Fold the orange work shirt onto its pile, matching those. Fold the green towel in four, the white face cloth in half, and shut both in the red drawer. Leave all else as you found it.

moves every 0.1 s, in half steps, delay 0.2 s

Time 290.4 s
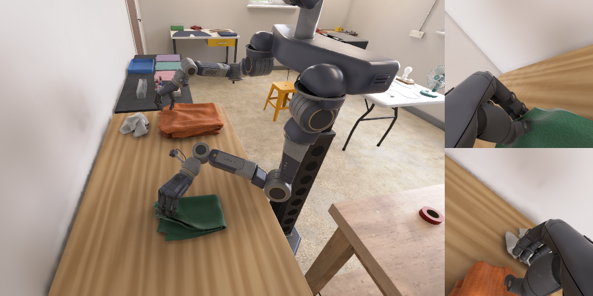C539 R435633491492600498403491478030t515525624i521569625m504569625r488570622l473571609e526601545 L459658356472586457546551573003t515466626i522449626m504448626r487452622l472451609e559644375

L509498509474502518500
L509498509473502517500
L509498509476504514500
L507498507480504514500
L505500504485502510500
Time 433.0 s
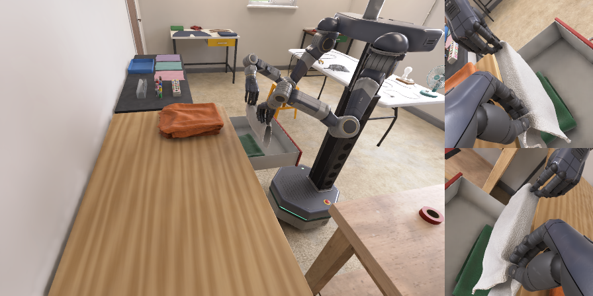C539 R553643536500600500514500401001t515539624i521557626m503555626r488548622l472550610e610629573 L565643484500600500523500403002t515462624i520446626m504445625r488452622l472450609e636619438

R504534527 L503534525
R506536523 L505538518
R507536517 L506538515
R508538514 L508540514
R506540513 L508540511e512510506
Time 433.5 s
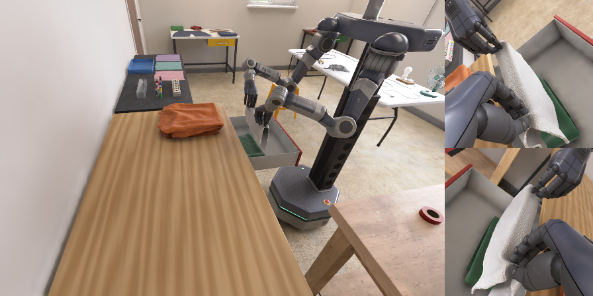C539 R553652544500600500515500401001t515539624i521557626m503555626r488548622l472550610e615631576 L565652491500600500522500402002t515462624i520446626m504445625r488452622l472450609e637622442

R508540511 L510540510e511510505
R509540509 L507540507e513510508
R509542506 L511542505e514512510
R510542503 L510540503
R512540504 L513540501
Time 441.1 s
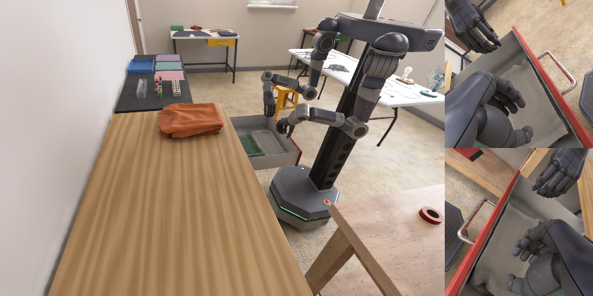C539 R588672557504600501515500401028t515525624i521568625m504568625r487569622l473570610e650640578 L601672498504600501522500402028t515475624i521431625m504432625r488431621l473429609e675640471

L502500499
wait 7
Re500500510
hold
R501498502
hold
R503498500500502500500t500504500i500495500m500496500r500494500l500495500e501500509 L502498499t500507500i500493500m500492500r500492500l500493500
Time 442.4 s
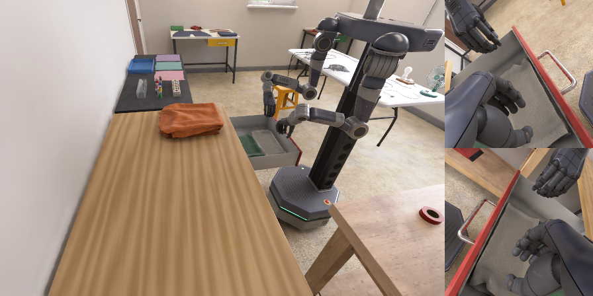C539 R588672557504600501515500401028t515525624i521568625m504568625r487569622l473570610e650640579 L601672498504600501522500402028t515475624i521431625m504432625r488431621l473429609e675640471

R504496502498506501500 L502496496t500516500i500484500m500484500r500484500l500485500
R506494505497514502500i500495500m500496500r500494500l500495500 L502492496501498502500t500523500i500477500m500481501r500477500l500481499
R511494505494522502500t500503500i500495500m500496500r500494500l500494500 L503488493502496503500t500526500i500475500m500477501r500479500l500480496
R512494506494526502500t500503500i500495500m500496500r500494500l500494500 L504486492502496503500t500522499i500481500m500476500r500481500l500483494
R515492507493528505500t500503500i500495500m500495500r500494499l500494500 L503486490502496503500t500515498
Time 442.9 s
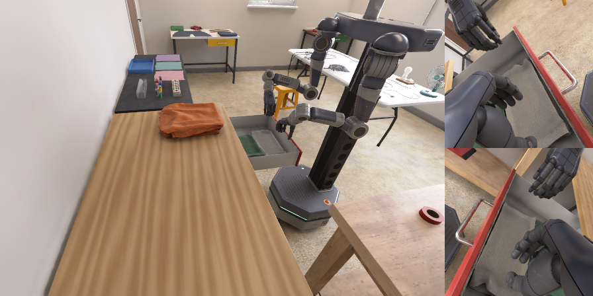C539 R589671558503600499508499400019t515529624i521563625m504564625r487562622l473565610e652640579 L601670497503600502523501403065t515493625i521412626m504414626r488412622l472411609e675640471

R515494507493528505500t500503500i500494500m500495500r500494499l500494500 L500486490502496503500i500494499r500492500l499493496
R516496506494528502500t500503500i500494500m500495500r500494500l500494500 L503486490504496502500r500495500
R516496506494528502500t500504500i500494500m500495500l500495500 L503486490504496502500l500498499
R517496507495528503500t500504500i500495499m500495500r500497500 L502484489502496503500
R519498506495528503500t500504500m500495500 L502484489501496502500
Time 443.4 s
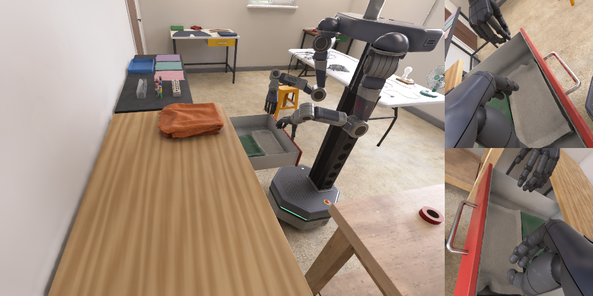C539 R592669559499600492479492403005t515534624i521553626m504556625r487552622l472554610e665638569 L601666495500600505527505404096t515512623i521396625m504394626r488394622l472396602e676640474

R519498506492528503500t500504500i500499500m500496500 L504484488501496502500
R519500506492526503500t500504500 L504484488502494503500
R522502507490526507500t500505500e529472440 L504484488504494502500
R527502508490524510500t500505500e520466425 L502482486504494502500
R529502506488524511500t500508497i499494498m500498499e513464425 L503482483504494502500
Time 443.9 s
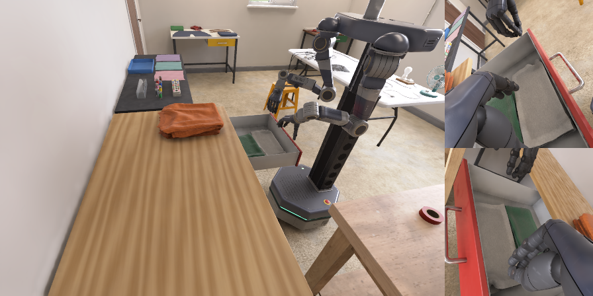C539 R597669560494599487457485411000t515539624i521551626m504551625r487551622l472553610e673634560 L601663492498600507531507405096t515512623i521396625m504394626r488393622l472396602e676640476

R532506507488524511500t502520491i499488495m500495497e511464436 L505482482506494501500
R532508507488524511500t502516493i499489496m500496498e513466449 L505480482506494501500
R533510509487522509500t501509497i499493497m500498499e516468460 L505480482504494502500
R533512509487522509500t501501500i499497499m501500500 L505482482504494502500
R531512510488524511500t501500500 L505482482504494502500
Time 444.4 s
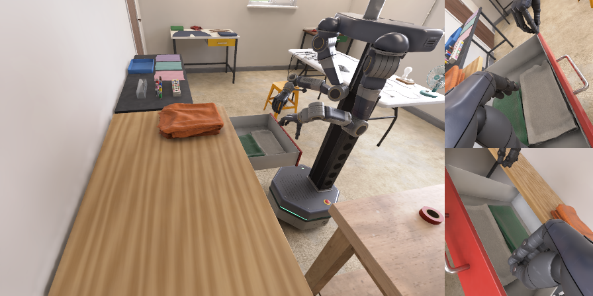C539 R605671562478595477439469427000t515544623i521551626m504549625r487551622l472553610e678622539 L602657487495599512537512408096t515512623i521396625m504394626r488393622l472396602e676640476

R529512506488524511500i500497499 L505484482504494502500
R526514506486522512500t500502499i500497499 L503484480504494502500
R523518506486522512500 L502484482505494504500
R522524507486520515500 L503484480505494504500
R521530505487516519500 L505484482506492501500
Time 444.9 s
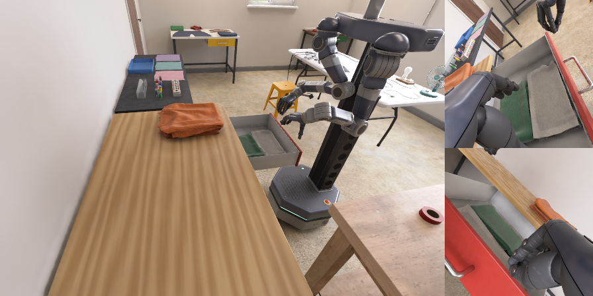C539 R611674564463589473429454447000t515541624i521551626m505550625r487551622l472553610e677616531 L602653481492598516542517411096t515512623i521396625m504394626r488393622l472396602e676640476

R521538505488514521500 L503486480506492501500
R521544505489516520500 L503486480504492502500
R515546504488516518500 L503488480504492502500
R510540503492512516500 L502490486504494502500
R507532503494508512500 L501494492501496502500
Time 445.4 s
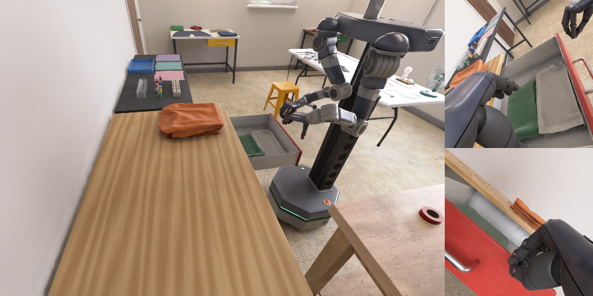C539 R616684565443576470433435464000t515541624i521551626m505550625r487551622l472553610e673620533 L603649476489597520548523415096t515512623i521396625m504394626r488393622l472396602e675640475

R506522501496506508500 L501496494501498502500
R503514500496504505500 L502498496501498502500
hold
hold
hold
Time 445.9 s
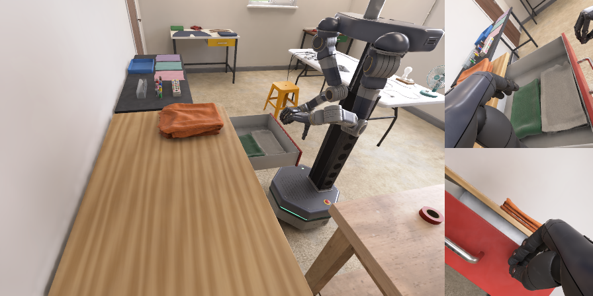C539 R616690565436571470436429471000t515541624i521551626m505550625r487551622l472553610e672623536 L603648474487597521550524417096t515512623i521396625m504394626r488393622l472396602e675640475

hold
hold
L501498502
hold
Rt501503499i499497499m499500500
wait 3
R501504502t500503499i500497499e493506497 L501504502e502506496
R501518502e493520497 L501516502e502518496
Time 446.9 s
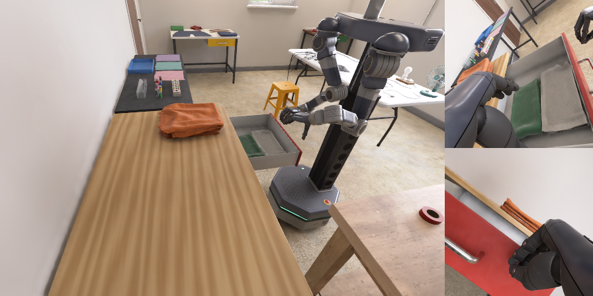C539 R616690565436571470436429470000t515541624i521551626m504550625r487551622l472553610e672623536 L603648474487597521549524417096t515512623i521396625m504394626r488393622l472396602e675640475

R501534502e497534500 L501532502e500534500
R500546500e500544503 L501546502e500542503
R500550500e500546503 L501550502e501544504
R501546502e500544503 L501546502e500542503
R501536502e500540497 L501536502e500542497
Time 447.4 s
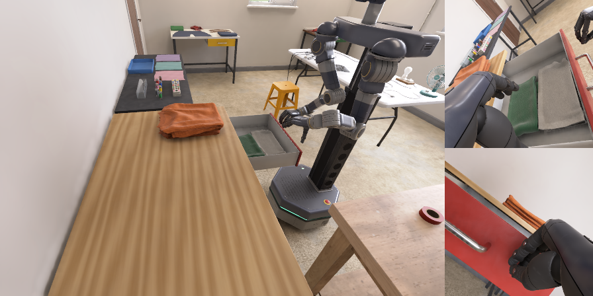C539 R616698565436571470436429470000t514541624i521551626m504550625r487551622l472553610e671632537 L603656474487597521549524417096t515512623i521396625m504394626r488393622l472396602e676648476

R503522500e503528493 L501520502e499534491
hold
hold
hold
Rt501503499
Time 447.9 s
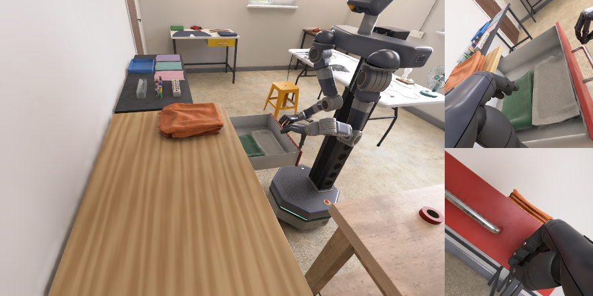C539 R616705565436571470436429470000t514541624i521551626m504550625r487551622l472553610e671638536 L603663475487597521549524417096t515512623i521396625m504394626r488393622l472396602e676655475

hold
hold
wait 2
R490500500
R480500497
R477500494
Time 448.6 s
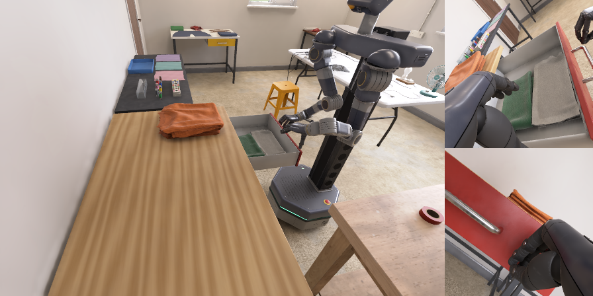C539 R616705565436571470436429470000t514541624i521551626m504550625r487551622l472553610e671638536 L603663474487597521549524417096t515512623i521396625m504394626r488393622l472396602e676655475

R477500494
R478500496
R478500496
R478500496
R478500496
